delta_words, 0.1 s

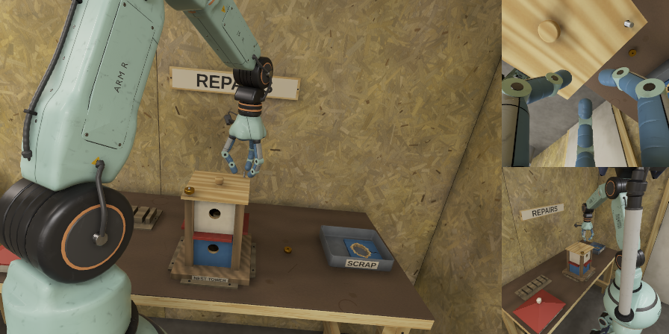R 9 299 728, -1 100 0, 99 1 16, 36, tips 0 -26 146, 23 13 147, -22 13 146. Base. Camera 610, 3 37 93, 100 -9 0

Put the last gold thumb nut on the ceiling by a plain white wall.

R right 52 down 17 away 19 ccw 18 open 1t500499500i500500500m500501500
